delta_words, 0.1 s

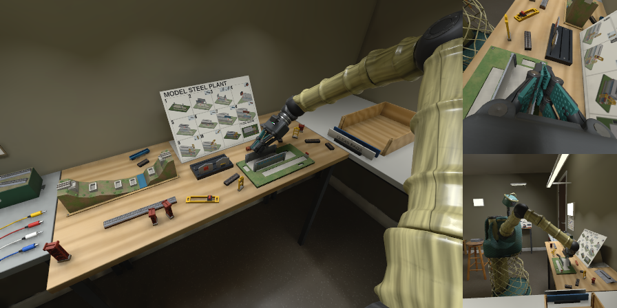R 104 507 694, -68 63 -38, -49 0 87, 2. Base. Head -22 38. Camera 574, 0 61 79, 100 0 0

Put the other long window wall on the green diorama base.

R left 1 down 1 open 15 B500500500
